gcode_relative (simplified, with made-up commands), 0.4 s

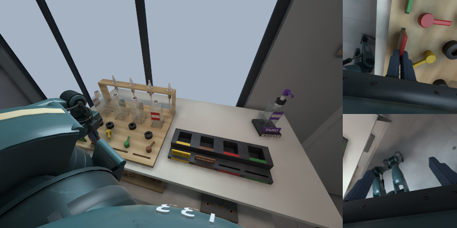R 339 -351 1151, 0 0 -100, -34 -94 0, 110. L 174 559 862, 0 0 -100, 93 37 0, 5. Base. Head 39 40. Camera 95 54 1334, 59 48 -65, 64 -77 0

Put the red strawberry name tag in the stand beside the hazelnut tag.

T2 G91 G1 X37.4 Y-68.8 Z30.5 A0.2 B-0.2 C-19.0 S0.0
